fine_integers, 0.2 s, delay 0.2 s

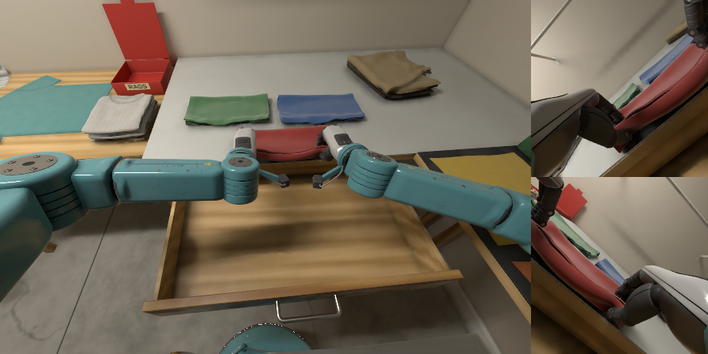R 576 -202 867, 47 0 -88, 88 0 47, 11, tips 16 34 125, 22 60 125, 4 61 125. L 584 3 869, 47 0 -88, -88 0 -47, 7, tips 16 -34 126, 21 -56 127, 4 -56 127. Base. Head -5 52. Camera 170 -7 1289, 61 -5 -79, -9 -100 0
57606,-20197,86749,19489,19445,4919,1130,1577,3403,12467,2154,5998,12541,422,6068,12506,58407,328,86851,-19466,19423,-4878,731,1551,-3375,12552,2110,-5614,12671,425,-5598,12681,0,0,0,-887,9087

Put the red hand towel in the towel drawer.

57565,-20195,87336,18737,18728,5909,0,1497,4122,12489,2065,5162,12538,419,5372,12503,58346,262,87442,-18737,18684,-5912,0,1611,-4562,12220,2055,-4571,12359,405,-4837,12385,-3,1,0,-883,9086
